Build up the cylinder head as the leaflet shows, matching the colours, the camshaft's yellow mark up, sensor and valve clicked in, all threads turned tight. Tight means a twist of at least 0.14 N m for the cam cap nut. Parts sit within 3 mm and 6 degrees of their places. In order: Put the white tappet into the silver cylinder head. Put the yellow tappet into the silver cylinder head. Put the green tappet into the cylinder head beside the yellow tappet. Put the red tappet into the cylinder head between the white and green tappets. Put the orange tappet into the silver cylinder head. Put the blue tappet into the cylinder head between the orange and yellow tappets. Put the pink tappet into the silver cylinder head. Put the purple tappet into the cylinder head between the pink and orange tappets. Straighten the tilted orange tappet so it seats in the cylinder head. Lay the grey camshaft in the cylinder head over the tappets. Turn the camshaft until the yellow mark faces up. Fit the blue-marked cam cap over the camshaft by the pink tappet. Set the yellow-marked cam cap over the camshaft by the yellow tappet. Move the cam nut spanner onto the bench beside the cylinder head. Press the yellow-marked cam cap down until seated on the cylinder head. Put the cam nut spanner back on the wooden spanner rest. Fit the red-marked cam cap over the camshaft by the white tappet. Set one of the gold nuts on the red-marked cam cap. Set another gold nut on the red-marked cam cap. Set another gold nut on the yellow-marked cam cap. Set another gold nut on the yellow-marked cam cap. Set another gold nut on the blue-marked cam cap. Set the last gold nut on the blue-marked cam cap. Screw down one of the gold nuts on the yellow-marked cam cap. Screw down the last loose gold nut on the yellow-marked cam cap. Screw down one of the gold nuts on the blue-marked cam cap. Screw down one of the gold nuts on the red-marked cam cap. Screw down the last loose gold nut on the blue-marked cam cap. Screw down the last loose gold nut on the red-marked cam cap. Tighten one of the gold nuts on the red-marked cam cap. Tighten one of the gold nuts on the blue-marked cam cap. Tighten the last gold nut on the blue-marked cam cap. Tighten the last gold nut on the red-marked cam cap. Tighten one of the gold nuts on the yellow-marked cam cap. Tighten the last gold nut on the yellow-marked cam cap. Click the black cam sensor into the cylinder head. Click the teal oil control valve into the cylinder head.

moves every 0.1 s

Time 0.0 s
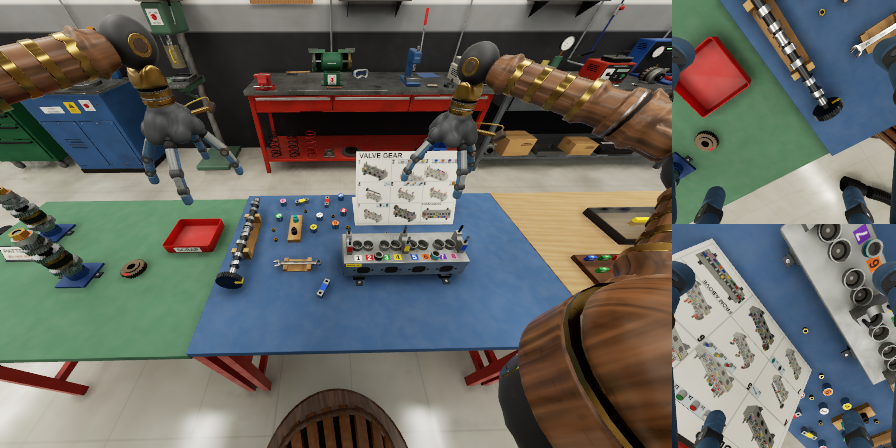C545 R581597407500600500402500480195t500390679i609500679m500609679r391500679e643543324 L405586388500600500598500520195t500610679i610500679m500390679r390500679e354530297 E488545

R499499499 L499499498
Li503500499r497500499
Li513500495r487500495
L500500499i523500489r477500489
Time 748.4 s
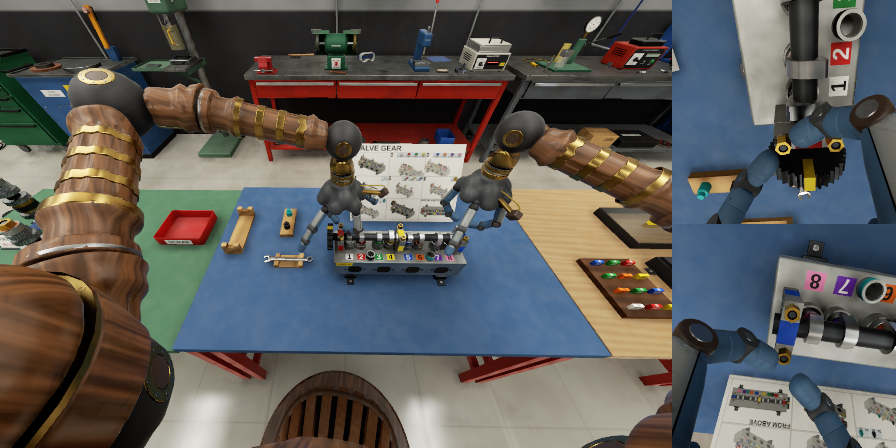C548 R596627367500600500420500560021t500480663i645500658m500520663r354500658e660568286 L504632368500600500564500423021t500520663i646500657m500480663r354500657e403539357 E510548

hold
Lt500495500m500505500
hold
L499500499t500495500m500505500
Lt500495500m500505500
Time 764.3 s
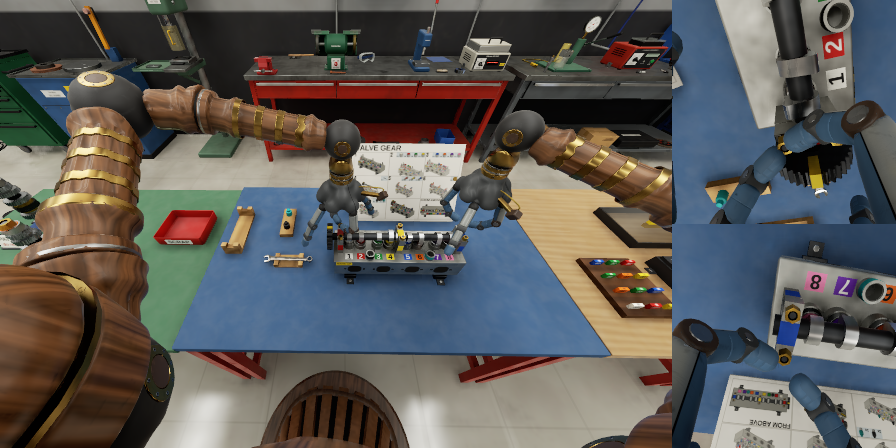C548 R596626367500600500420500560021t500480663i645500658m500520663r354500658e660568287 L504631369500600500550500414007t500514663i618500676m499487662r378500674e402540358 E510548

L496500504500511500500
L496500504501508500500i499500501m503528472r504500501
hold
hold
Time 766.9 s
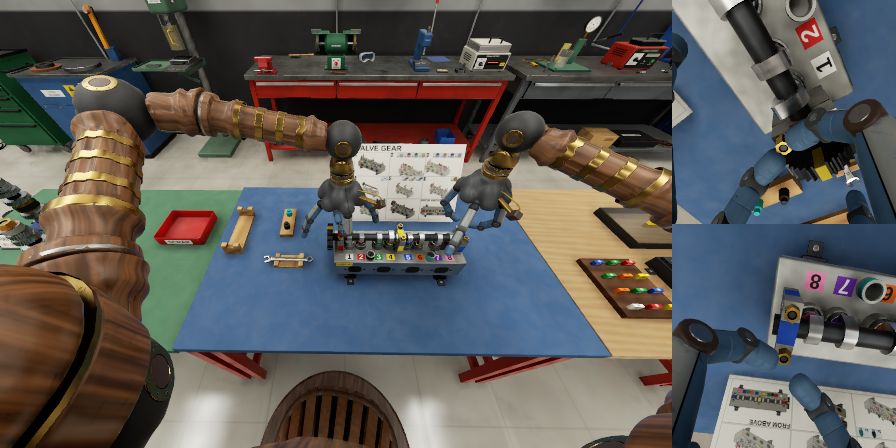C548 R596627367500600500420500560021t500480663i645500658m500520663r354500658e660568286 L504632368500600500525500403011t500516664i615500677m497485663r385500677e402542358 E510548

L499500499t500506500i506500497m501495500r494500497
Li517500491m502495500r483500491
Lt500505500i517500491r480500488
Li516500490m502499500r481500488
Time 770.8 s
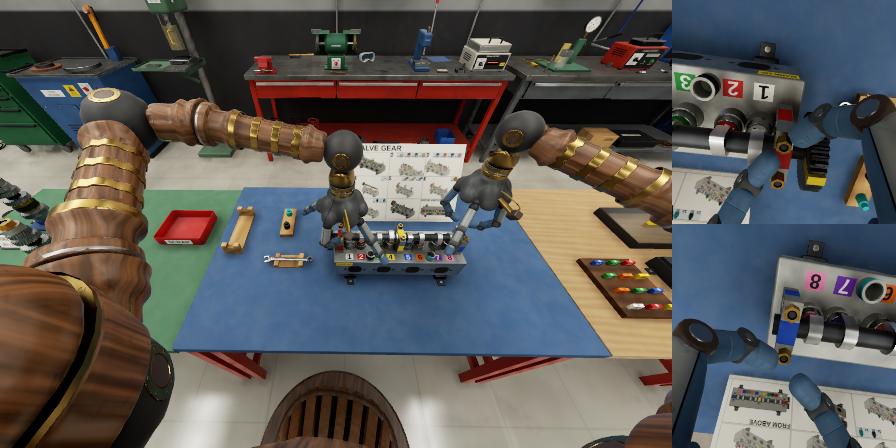C548 R596627367500600500420500560021t500480663i645500658m500520663r354500658e660568286 L504631357500600500438500422020t500520663i644500659m500480663r354500658e401546358 E510548

Lt500495500
L499500499t500495500m501505500
Lt500495500m501505500
Lt500495500m501500500
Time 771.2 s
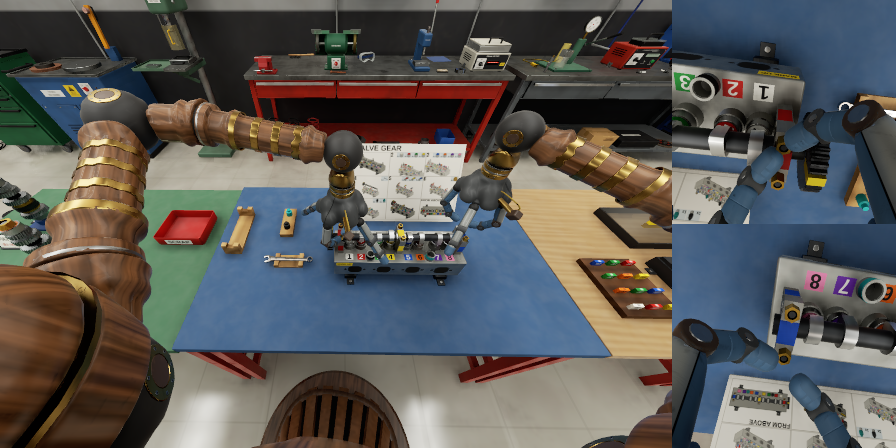C548 R596627367500600500420500560021t500480663i645500658m500520663r354500658e660568286 L504631357500600500438500422009t500514663i644500659m500485663r354500658e401547358 E510548

L500500500500501500500t500493494i499500500m500511491r503500503
L501500502500503500500t500486486i497500503m500523479r507500506
L503500503500506500500t500481480i493500506m500530470r507500506
L503500503500510500500t500480481i493500506m500528473r508500506
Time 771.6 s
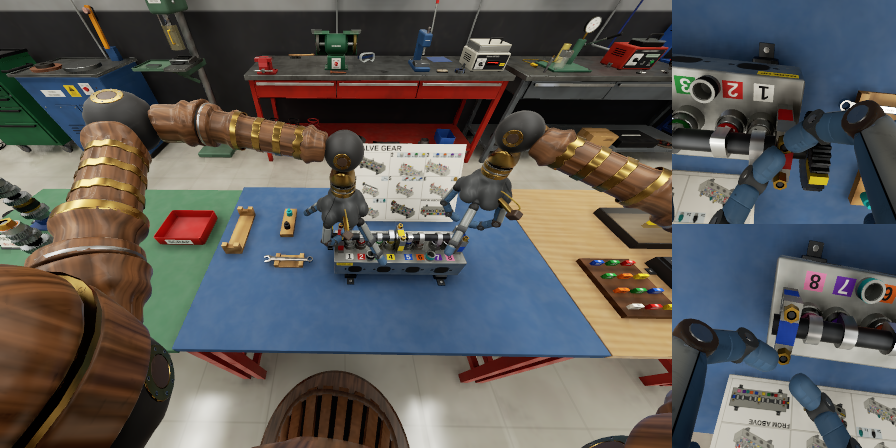C548 R596626367500600500420500560021t500480663i645500658m500520663r354500658e660568286 L504631357500600500434499424006t500514663i640500663m500488661r360500662e401547359 E510548

L503499503500513500500t500479481i492500506m500528474r508500506
L502499502501513499500i493500505r508500506
L501500501501512499500i494500504r508500505
L500500501500511499500t500478480i495500503m502527473r508500505e501502500
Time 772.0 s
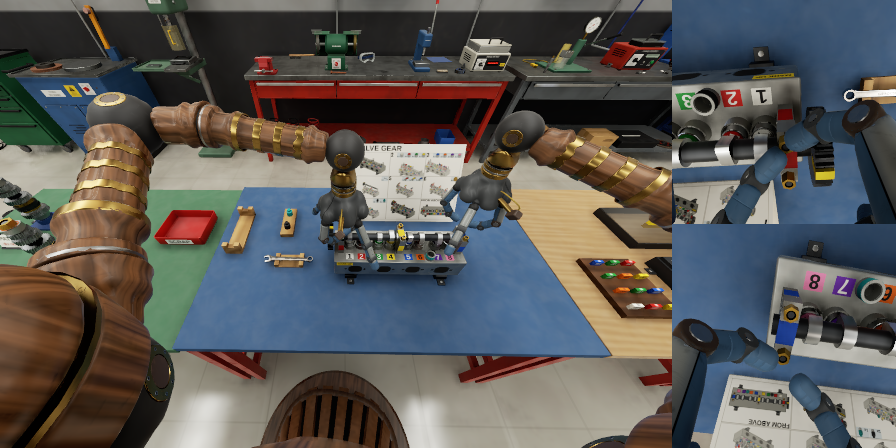C548 R596626367500600500420500560021t500480663i645500658m500520663r354500658e660568287 L505631357500600500422500437007t500514663i631500669m498488662r369500669e401548359 E510548

L498500500500509500500i495500503m503528473r508500505
L497500499501508500500i495500503r508500504
L497500499501506500500t500478479i495500503r506500503
hold
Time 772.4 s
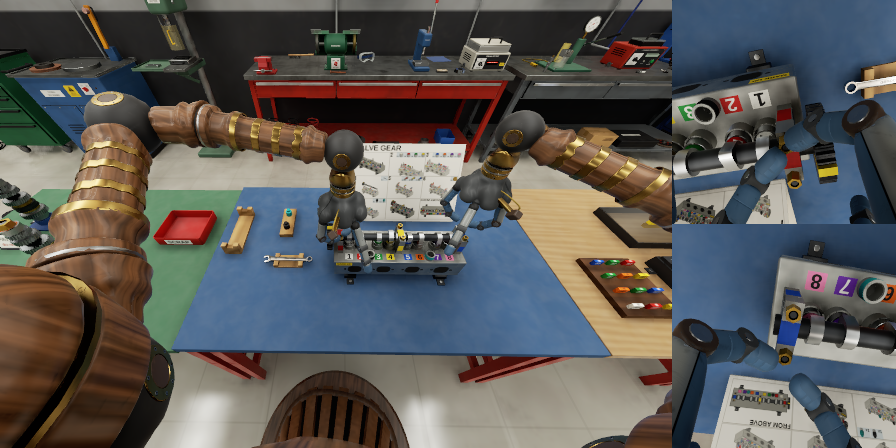C548 R596627367500600500420500560021t500480663i645500658m500520663r354500658e660568286 L504631357500600500416500446007t500514663i625500673m498487662r379500675e400548359 E510548

L498500499500502500500r505500502
hold
hold
Lt500483485i499500500m503522481
Lt500494495m501508494r499500500
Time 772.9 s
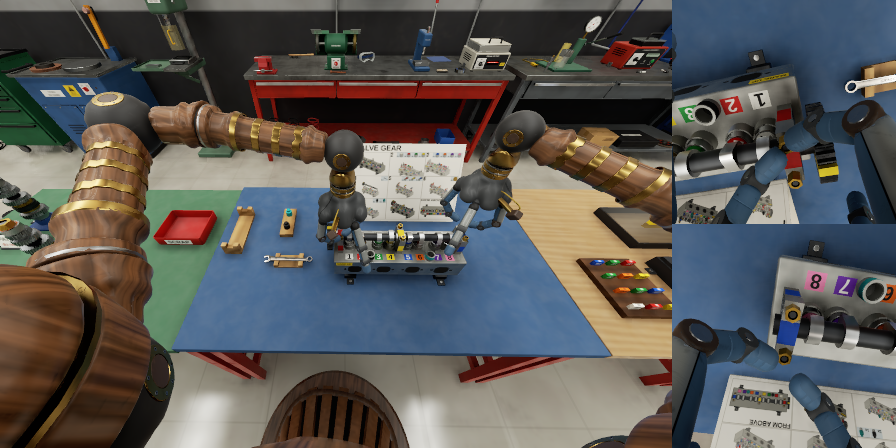C548 R596626367500600500420500560021t500480663i645500658m500520663r354500658e660568286 L504631357500600500415500447007t500514663i623500674m497487662r383500676e401548359 E510548

Lt500501500i501500500m500499500r498500499
Lt500502500
Lt500503500m500498500
Lt500503500m500498500
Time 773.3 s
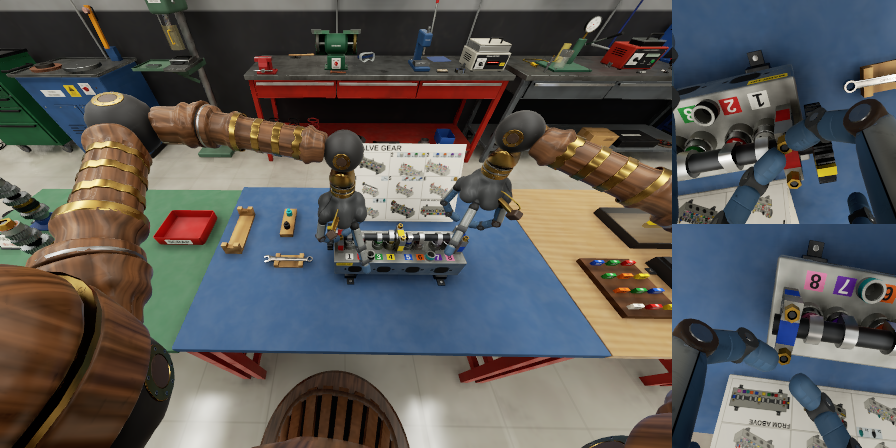C548 R596626367500600500420500560021t500480663i645500658m500520663r354500658e660568286 L504631357500600500415500448011t500516663i624500674m497486662r382500676e401548359 E510548

Lt500505500i503500498m500494500r495500498
L499500499i511500492m502493500r486500492
Lt500502500r481500488
Li516500488m502498501r484500489
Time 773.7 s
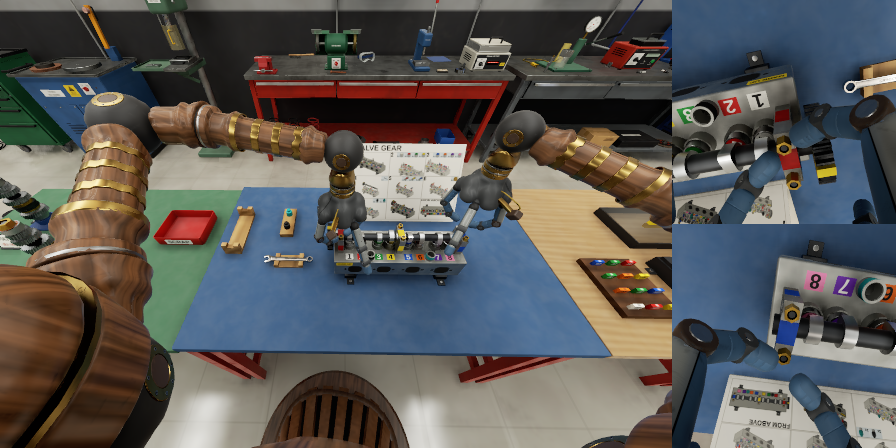C548 R596626367500600500420500560021t500480663i645500658m500520663r354500658e660568286 L504631357500600500415500448021t500520663i632500669m499479662r370500669e401548359 E510548

Li513500490r487500491
Li510500492r491500493
Lm500501500r494500495
hold
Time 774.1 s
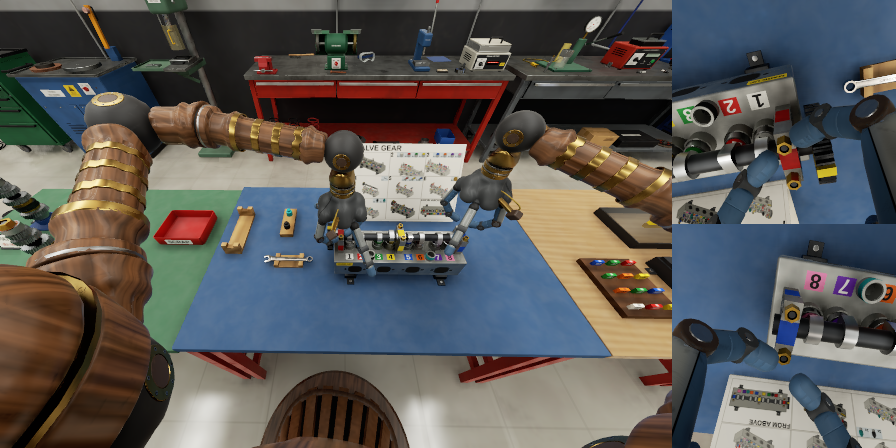C548 R596626367500600500420500560021t500480663i645500658m500520663r354500658e660568286 L504631357500600500415500448021t500520663i645500659m500479663r357500661e401548359 E510548

Li501500499r495500496
R499498499 Li501500499
R499494498500497500500 Lr497500497
R499489497500492500500
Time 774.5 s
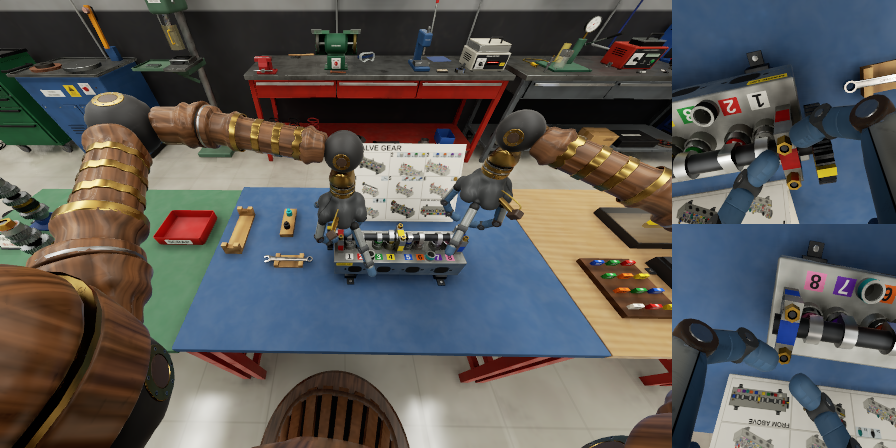C548 R596626367500600500419500559021t500480663i645500658m500520663r354500658e660568286 L504631357500600500415500448021t500520663i646500658m500480663r354500657e401548359 E510548

R499486493500485500500
R499486487500478500500
R499493481500471500500
R499500479500467500500e506504488
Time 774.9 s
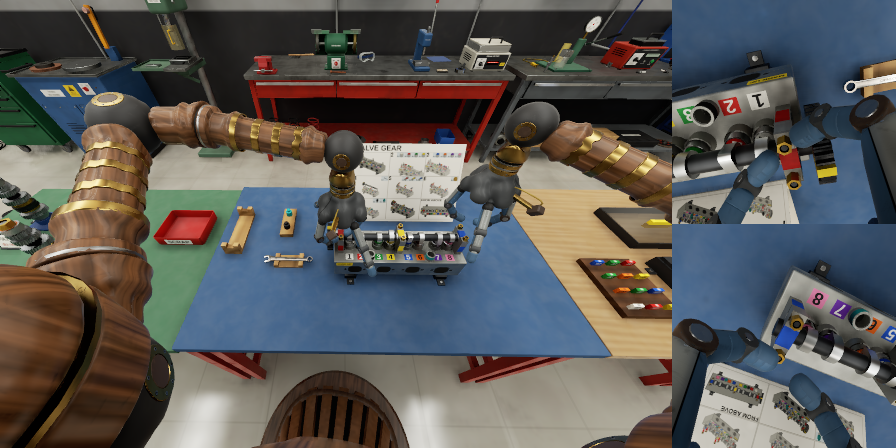C548 R596621362500600500405500530021t500480663i645500658m500520663r354500658e662567283 L504631357500600500415500448021t500520663i646500658m500480663r354500658e401548359 E510548

R499507481500469500500e506507488
R498512484500474500500e504510491
R498514490500483500500
R499512495500491500500
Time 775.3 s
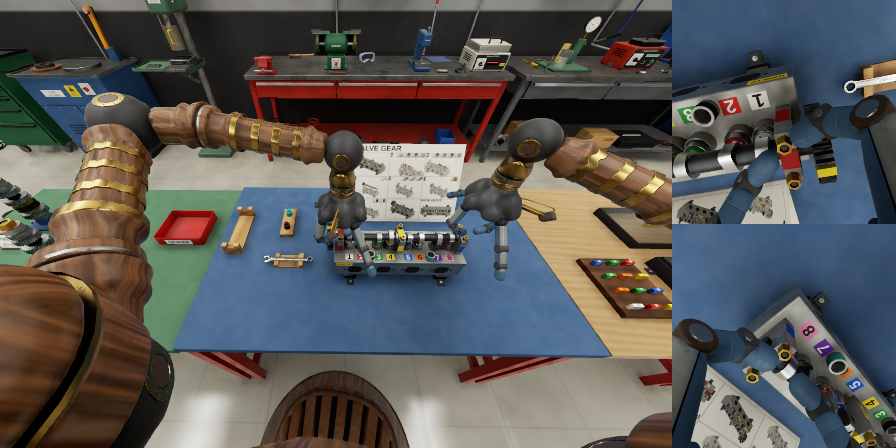C548 R596626356500600500400500491021t500480663i645500658m500520663r354500658e664571278 L504632357500600500415500448021t500520663i646500658m500480663r354500658e401548359 E510548

R499507498
hold
R499499499500500500500
hold
hold
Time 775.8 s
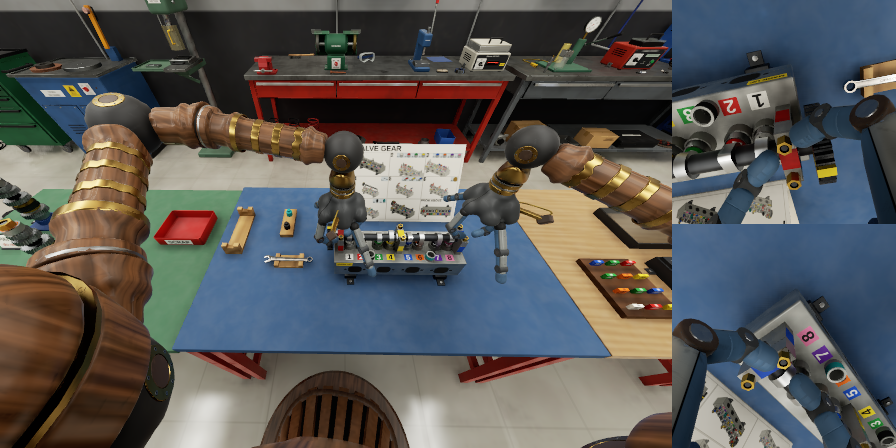C548 R596628355500600500401500488021t500480663i645500658m500520663r354500658e664572277 L504632357500600500415500448021t500520663i646500658m500480663r354500658e401548359 E510548

R499502499
R499506500
R499507500
R499506499
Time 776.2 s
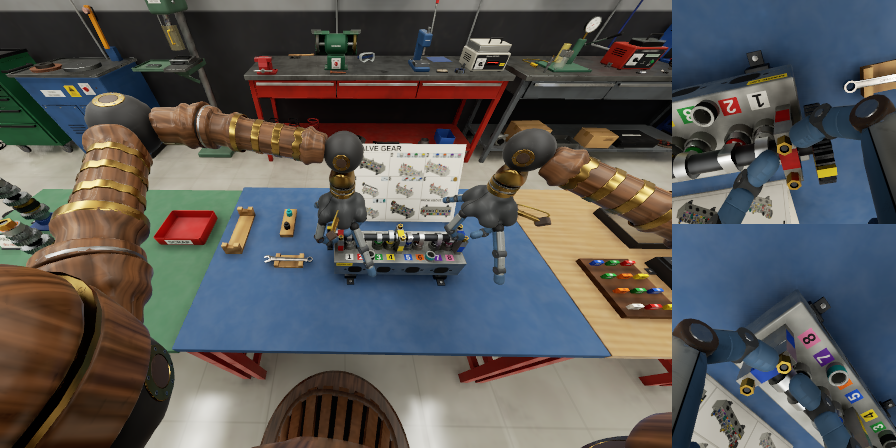C548 R596630355500600500401500488021t500480663i645500658m500520663r354500658e664574277 L504632357500600500415500448021t500520663i646500658m500480663r354500658e401548359 E510548

R499503499
hold
hold
R498500499t500503500m500497500
Rt500506500m500495500
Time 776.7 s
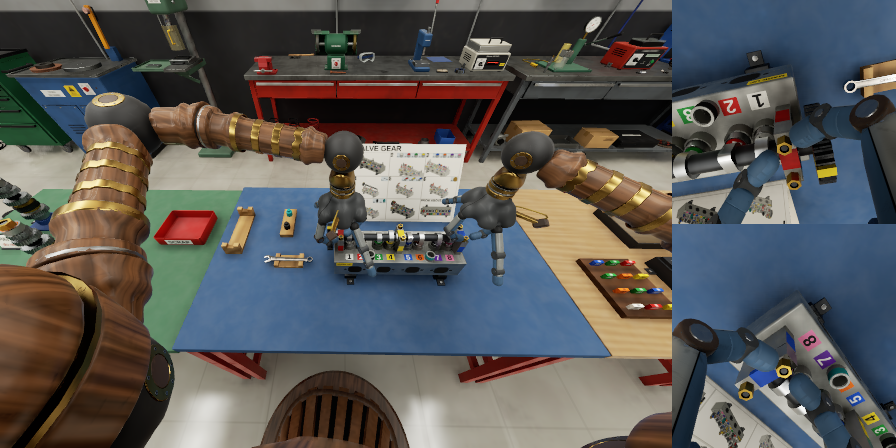C548 R596632355500600500401500488020t500480663i645500658m500520663r354500658e664574277 L504632357500600500415500448021t500520663i646500658m500480663r354500658e401548359 E510548

Rm500494500
R499499500t500506499m500494499
Rt500500499m500494499
Rt500501499m500498499
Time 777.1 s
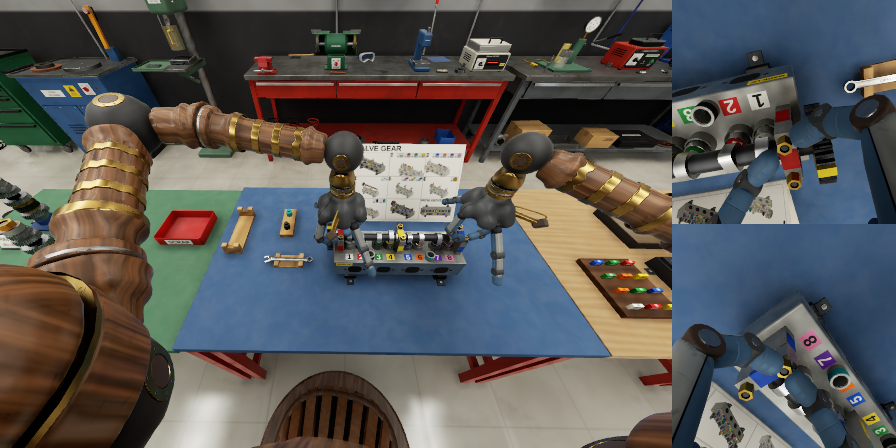C548 R596632356500600500401500488009t500485664i645500658m500514664r354500658e664574278 L504632357500600500415500448021t500520663i646500658m500480663r354500658e401548359 E510548

R497499499500501499500t500509493i497500503m500487490r503500503
R496499499500503499500t500517486i492500506m500477479r507500506
R495499499500506500500t500522481m499471471r507500506
R494499499500509500500i492500506m499473473r508500506
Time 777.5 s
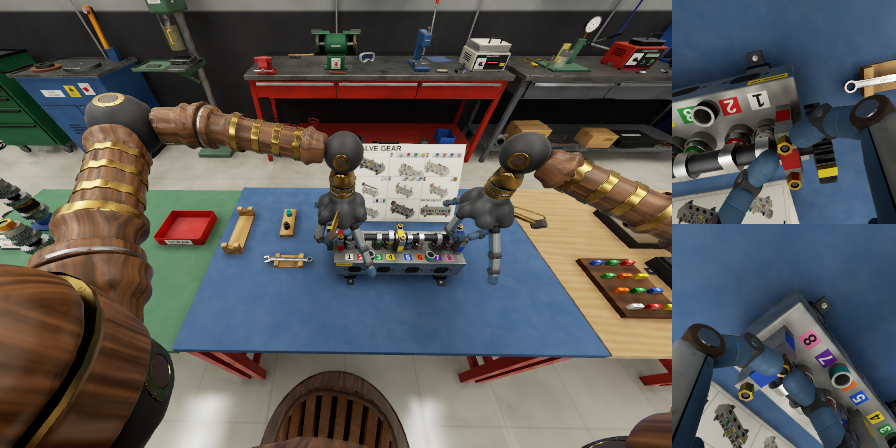C548 R595632356501600500400501493006t500486663i638500663m501512662r360500663e663574278 L504632357500600500415500448021t500520663i646500658m500480663r354500658e400548359 E510548

R494499499500512500500t500522481i492500506m499472473r508500506
R494499499500513500500i492500505r508500506e498498505
R495499499500513501500i492500505r508500505
R497500498500512501500i492500505r508500505
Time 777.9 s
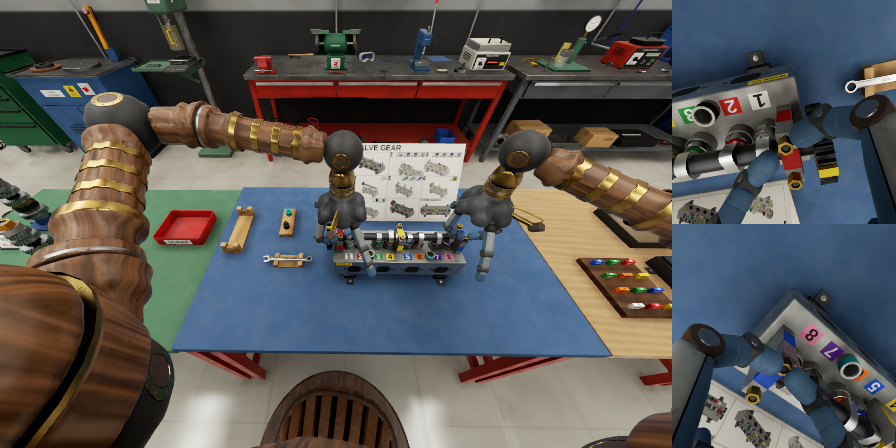C548 R595631356501600500401501512007t500485664i629500670m503512662r369500669e663573279 L504631357500600500415500448021t500520663i646500658m500480663r354500658e400548359 E510548

R499500498500510500500i492500505m496472472r507500504
R500500497500508500500i491500505r507500504
R499500497500506500500t500523479i492500504r506500503
hold
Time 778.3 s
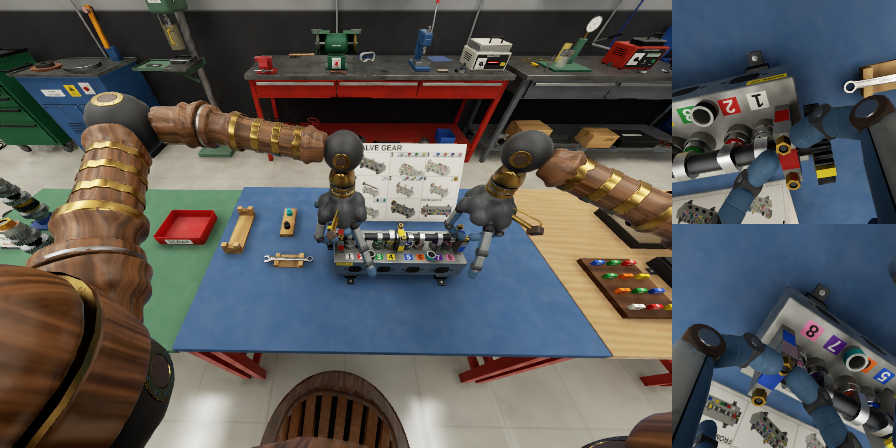C548 R596631356501600500403500523007t500485664i620500675m504512663r378500674e664574278 L504631357500600500415500448021t500520663i646500658m500480663r354500658e401548359 E510548

R499500498500502500500i496500502m494471472r504500502
Rr504500502
hold
hold
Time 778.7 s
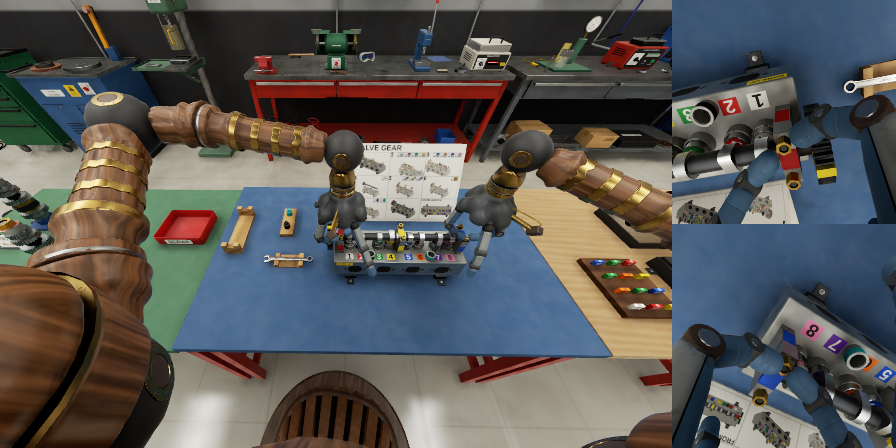C548 R596631356500600500403500524007t500485664i616500677m504513663r383500677e664574278 L504631357500600500415500448021t500520663i646500658m500480663r354500658e401548359 E510548

R499500497t500512490m496484487r501500500
Rt500499500m500499500r499500499
Ri501500500m500501500r498500499
Rt500498500m500502500
Rt500498500m500502500
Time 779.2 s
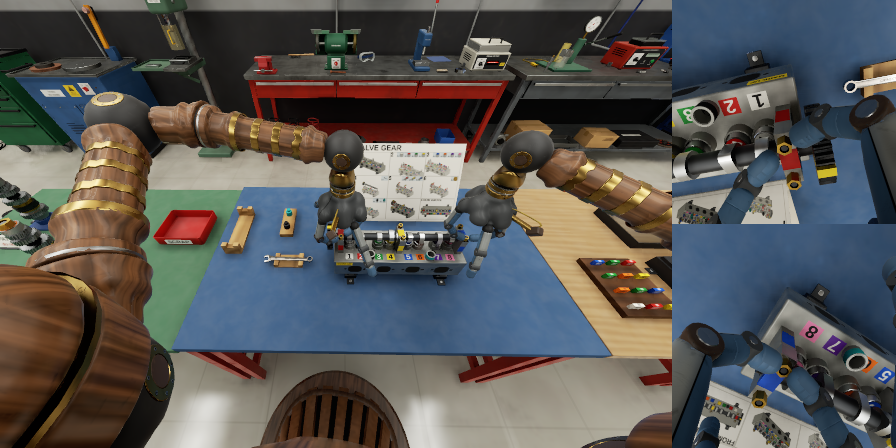C548 R596631355500600500403500524011t500484664i617500677m504514663r381500676e664574278 L504631357500600500415500448021t500520663i646500658m500480663r354500658e401548359 E510548

R499500499t500497500m500503500
Rt500495500i512500493m499507500r489500494
Rt500497500i516500491m497506500r483500490
Rt500499499i517500490m497504500r482500489
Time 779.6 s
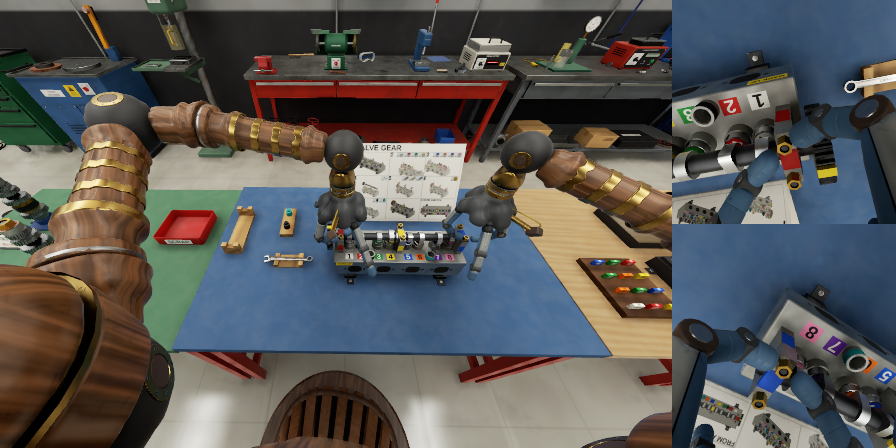C548 R596631355500600500403500525021t500479664i629500670m502520663r369500669e664574278 L504631357500600500415500448021t500520663i646500658m500480663r354500658e401548359 E510548

Ri516500489m498501500r485500489
Ri513500490m499500500r490500492
Ri510500492
Rr495500496
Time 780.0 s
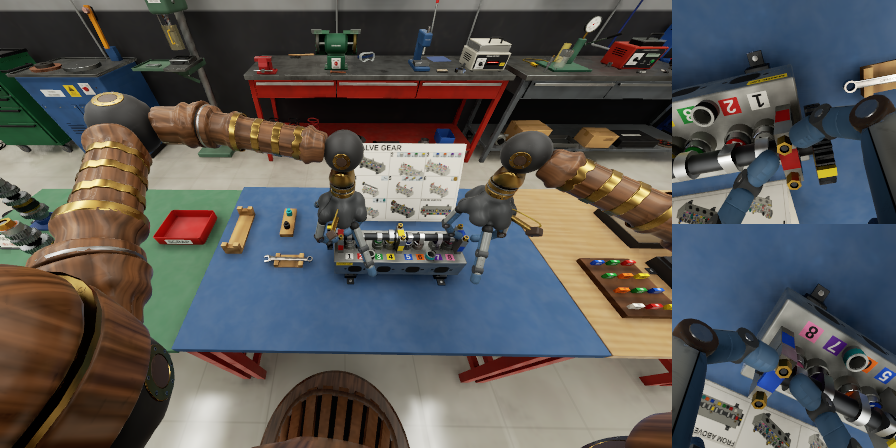C548 R596631355500600500403500525021t500480663i644500659m500521663r358500661e664574278 L504631357500600500415500448021t500520663i646500658m500480663r354500658e401548359 E510548

Rr495500496
Ri501500499
Lt500502500m500499500
R499498499 L499499499
R499497499r498500498 L499498499
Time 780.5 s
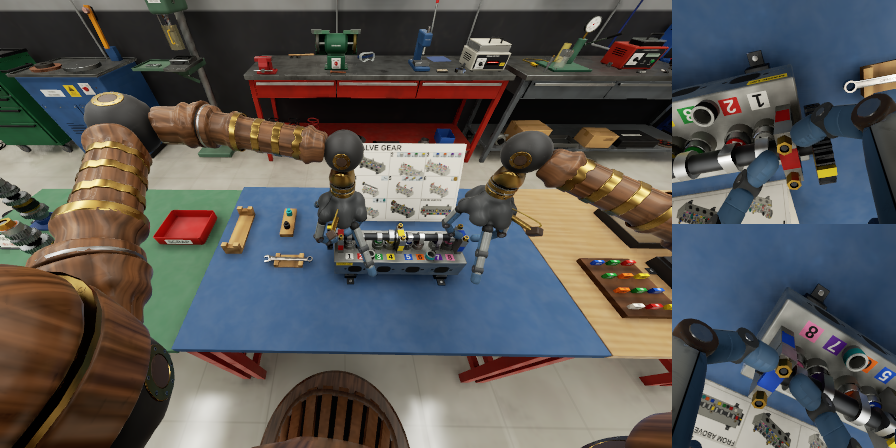C548 R596631355500600500403500525021t500480663i644500659m500521663r356500659e664574278 L504631357500600500415500448023t500522663i646500658m500479663r354500658e401548359 E510548

R499497499i502500498 L499497499m500499500
R499495499 L499494500
R499489499 L498488500
R494484499500498500500r497500497 L492483504
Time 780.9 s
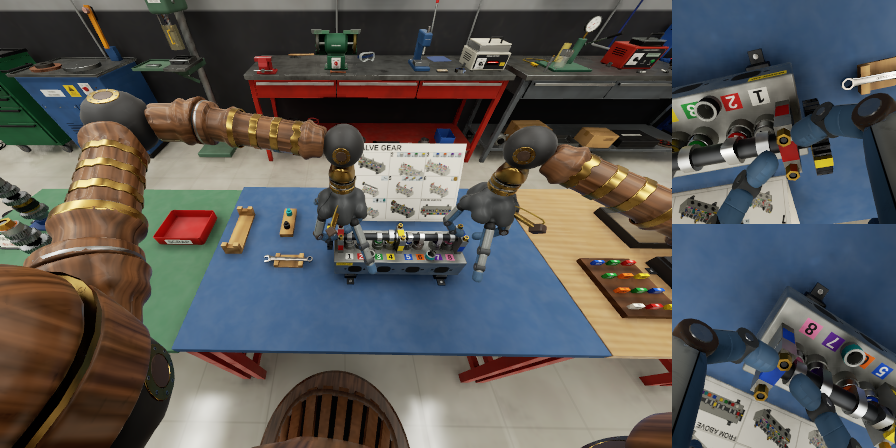C548 R596628355500600500403500524021t500480663i644500659m500521663r356500660e664573278 L504627357500600500415500448024t500522663i646500658m500478663r354500658e400547358 E510548

R484480499500495500500 L482481512e483491491
R471480500500491500500e491474521 L469486522e472494486
R458482500499487500500e486465527 L458496531500502500500e465503483
R449487499499483500500e481477535 L451508536500506500500e464512482
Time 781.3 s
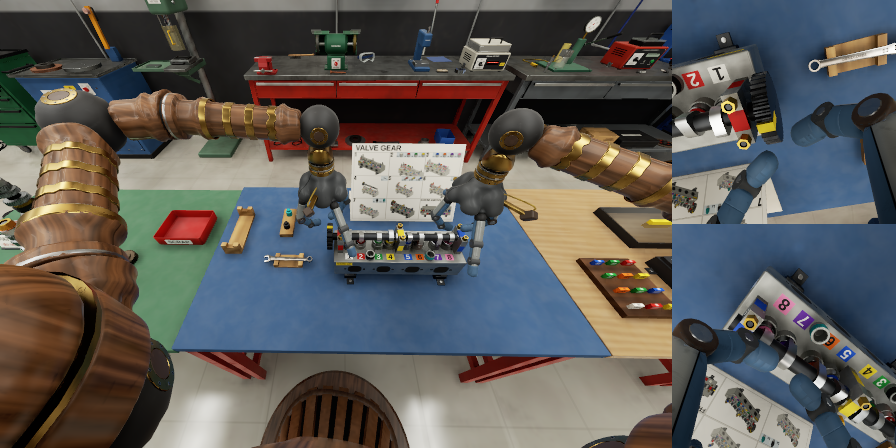C548 R582620356501600500400501509021t500480663i644500659m500521663r356500660e660562286 L489623369500600500413500450024t500522663i646500658m500478663r354500658e389545353 E510548

R443493500500480500500e476492540 L450517538500511500500e464519482
R444499500500479501500e473500541 L451523537500514500500e469520483
R448505499500481501500e472504539 L452527536501516500500e474521484
R455510499500485501500e475508533 L455530534501516500500e480521487
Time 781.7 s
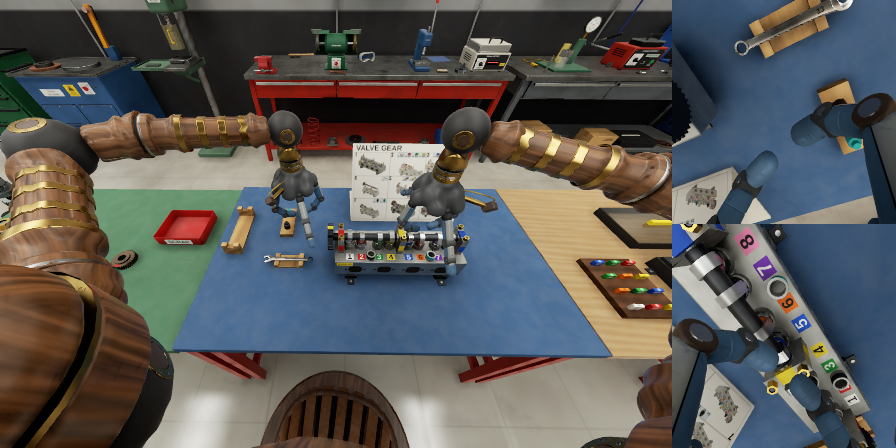C548 R559621356501600500402501479021t500480663i644500659m500521663r356500660e650560303 L469634385501600499405501470024t500522663i646500658m500478663r354500658e374553344 E510548

R465513499501489501500e479510525 L458532532501515501500e483522489
R478514499501492501500 L464530529501511501500e488520492
R490514498500496501500 L472528523501506501500e494516496
R497509498 L482523515
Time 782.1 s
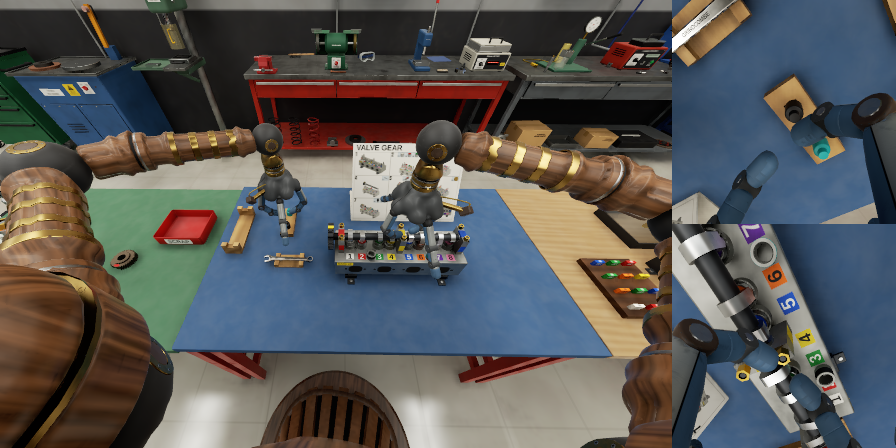C548 R550627356500600500405500470021t500480663i644500659m500521663r356500660e644563310 L454647397501600499401500484024t500522663i646500658m500478663r354500658e368561340 E510548

R500504498 L492518508
L498512502
L501505499501501500500
L501500499
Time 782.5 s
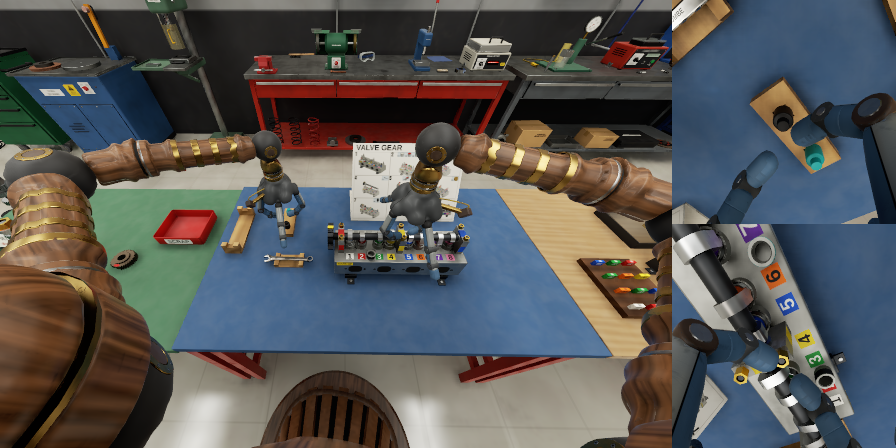C548 R550627356500600500405500470021t500480663i644500659m500521663r356500660e644564310 L452652398500600499401500485024t500522663i646500658m500478663r354500658e368564339 E510548

hold
hold
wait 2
R502500499 L502499499
hold
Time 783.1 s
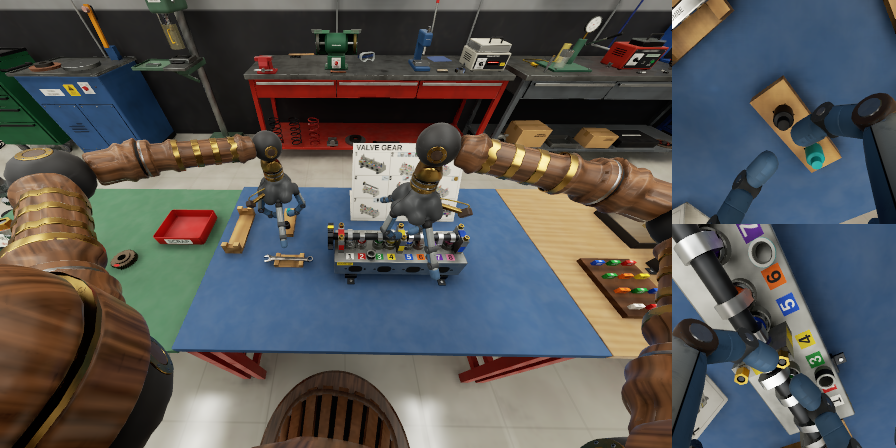C548 R550627356500600500405500470021t500480663i644500659m500521663r356500660e644564310 L453652399500600500401500485024t500522663i646500658m500478663r354500658e368564339 E510548

R502499499
R501499499
hold
R500500499
R500502499500501499500
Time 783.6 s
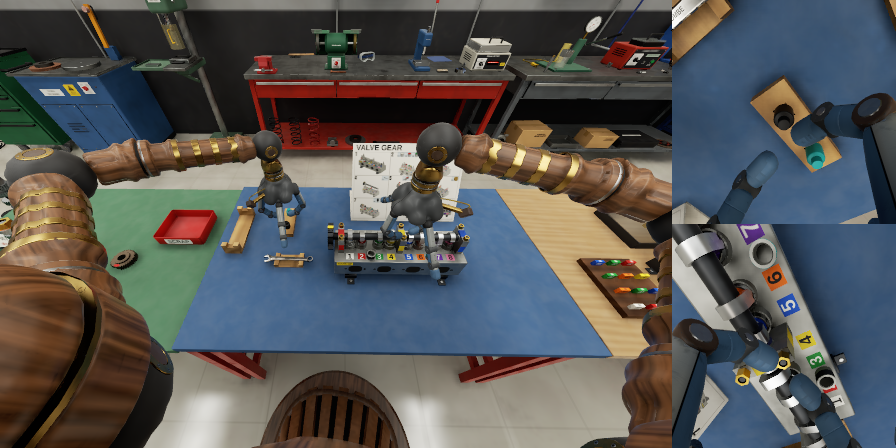C548 R550627356500600500405500470021t500480663i644500659m500521663r356500660e644565310 L453652399500600500401500485024t500522663i646500658m500478663r354500658e368564340 E510548

R500505500500503499500
R500507500
R500507499
R500504499
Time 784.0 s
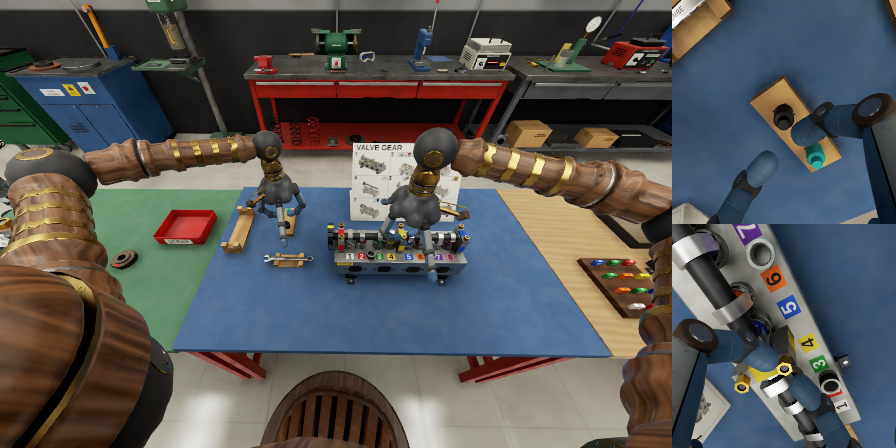C548 R550630356501600500404501472021t500480663i644500659m500521663r356500660e643566311 L453652399500600500401500485024t500522663i646500658m500478663r354500658e368565340 E510548

hold
hold
R501500498t500503500i502500498m500497500r498500498
Rt500505500m500495500
Rt500505500m500495500
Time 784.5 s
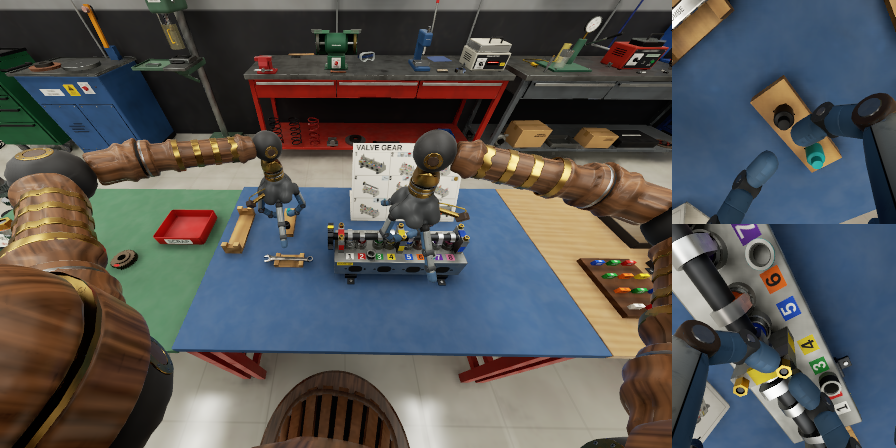C548 R550631356501600500404500472016t500482663i643500660m500518663r357500660e644566310 L453652399500600500401500485024t500522663i646500658m500478663r354500658e368564340 E510548

Rt500505500m500495500r497500497
Rt500505500m500495500
R500500499500502500500t500500499m500498500
R500500499500512500500t500507493i501500499m500488490r498500498
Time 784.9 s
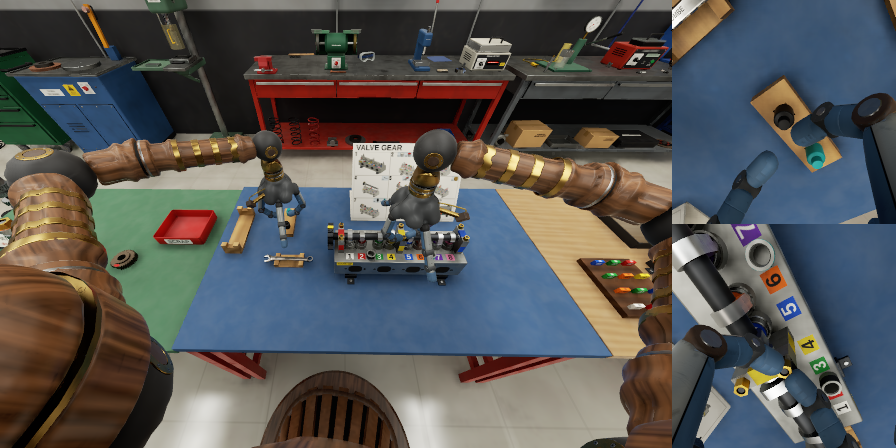C548 R550631356501600500404501473009t500486664i643500660m500515664r358500661e643566310 L453652399500600500401500485024t500522663i646500658m500478663r354500658e368565340 E510548

R500500499501523500500t500515486i498500502m500477479r501500501e500500500
R500500499501528500500t500521482i494500505m499471471r505500504 L501499499
R500499499500528500500t500520483i492500506r507500506
R500499499500528501500i492500506r508500506e500499500
